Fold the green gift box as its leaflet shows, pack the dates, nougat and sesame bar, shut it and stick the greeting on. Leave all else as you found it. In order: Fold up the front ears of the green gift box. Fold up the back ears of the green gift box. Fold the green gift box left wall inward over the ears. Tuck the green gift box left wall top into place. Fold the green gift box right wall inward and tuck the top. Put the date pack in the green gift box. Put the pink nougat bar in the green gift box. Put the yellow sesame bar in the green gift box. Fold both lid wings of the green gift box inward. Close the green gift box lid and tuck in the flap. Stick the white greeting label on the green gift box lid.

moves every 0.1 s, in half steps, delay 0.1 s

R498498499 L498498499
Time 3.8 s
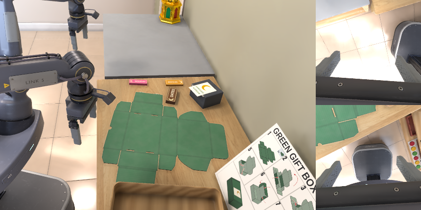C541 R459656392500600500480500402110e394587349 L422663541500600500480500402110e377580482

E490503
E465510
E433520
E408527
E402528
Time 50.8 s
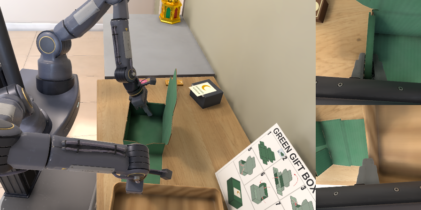C541 R502690369502594535497535406000e431604330 L513705469550587498496500400013e470587509

R503496514 L501500512
R499500524 L499500524498500498500
R500510536 L500500538490500499500
R500522542502498500500 L500498544482500499500
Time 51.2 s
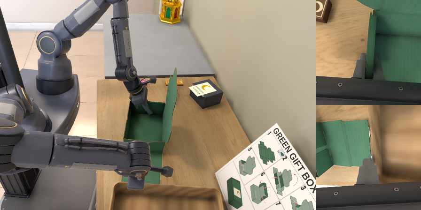C541 R503690372502594535496535406000e432604331 L513705472550587498496499400009e469587510

R500540542506500502500 L500496542476500499500
R498554538508500500500 L502494532476502499500
R498538540512500499500e517542489 L499496516
R500510544516500499500 L498498504494500500500
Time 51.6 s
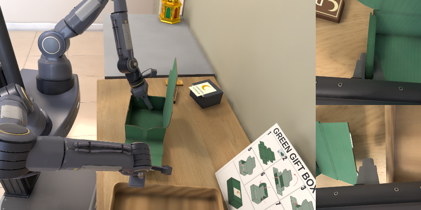C541 R503699380501592538497538408000e437608331 L513704480549585484496484401009e466588525

R501482552526500499500 L498498496
R501466558534500498540 L500500492
R499460558536500498540 L497500482506500500500
R499464558530500498540 L494498460508502500500e515494445
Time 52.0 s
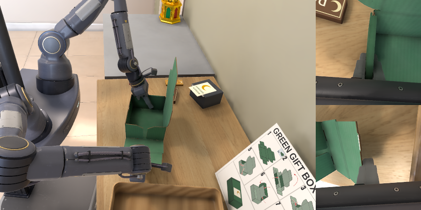C541 R503695390502583555497555417000e437615328 L513705480549586485496485401009e466588527

R499472548522500499540 L495498452510502497500
R500478542516500499540 L497500446510502497500
R500486536508500500537 L497502450510502499500
R500490532504500500500 L498502456510502499500
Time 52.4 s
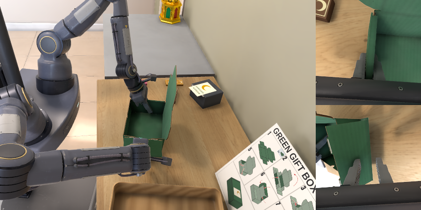C541 R504689399503575566497566425037e436619326 L513705472550587495497497400009e469586514

R498494540e516504507 L496502472
R501498548 L497502488502500500500
R501502554490500501500
R499506550480500501500
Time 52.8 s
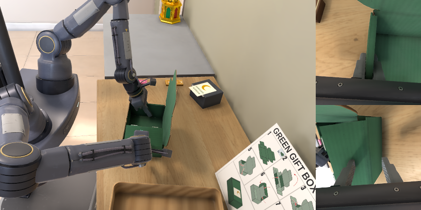C541 R504688407503574567497567426053e439619328 L513705467550587498496500400009e470587507

R498512544462498502500
R498514536450498503500
R499506526462500500500
hold
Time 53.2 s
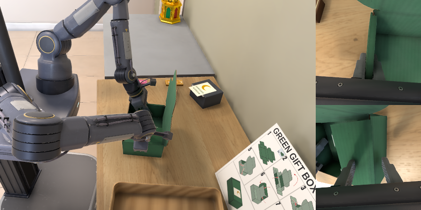C541 R504691415501589545497545411052e449606340 L513705467550587498496500400009e470587507

hold
hold
hold
R500510504476500499500e522478539
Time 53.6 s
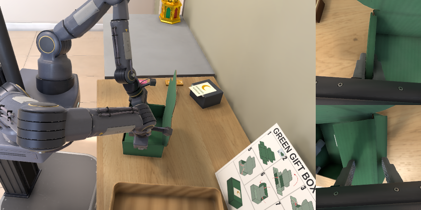C541 R504691415502591542497542410052e451603344 L513705467550587498496500400009e470587506

R504520506454502495494e539454580
R512526503445504479500e536438598
R520528497454506463486e521440593
R524526493465506454500e513448585
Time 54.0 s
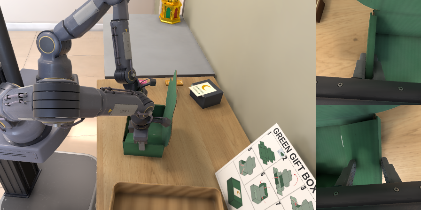C541 R506695416511598515497515401044e456595356 L513705467550587499497500400009e470587506

R526530495477504451500e513456593
R524536495483504453500e519472589
R518534495492502460462e527502557
R512526495496502472500e525518521
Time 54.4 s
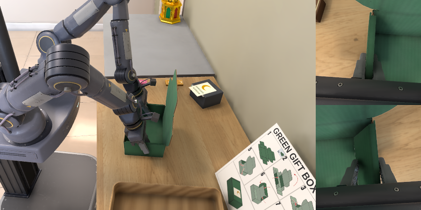C541 R511701414542591498496500400034e459586374 L513705467550587499497500400009e470587506

R506516498e514516503
R504514494e510514497
R503514490e508512496
R503512488
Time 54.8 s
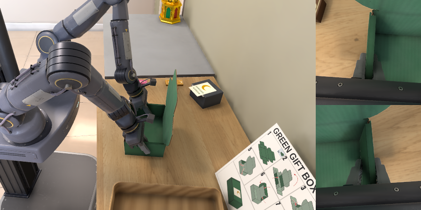C541 R511701413549587499497501400023e459586376 L513705468550587499497501400009e470587506

R503510486
R503506484
R503504486
R503502488
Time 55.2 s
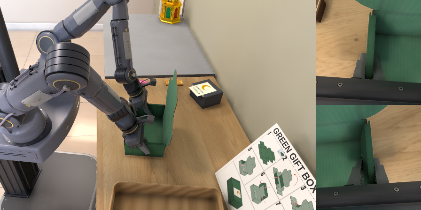C541 R511701413550587501497503400020e459586375 L513705467550587499497500400009e470587506

R503498490
hold
R502498492
hold
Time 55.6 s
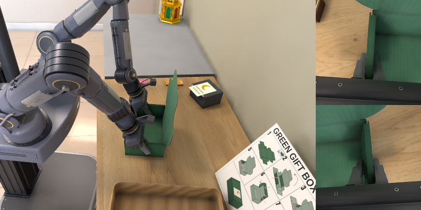C541 R512701412550587501497502400018e458585375 L513705467550587499497500400009e470587506

hold
hold
hold
hold
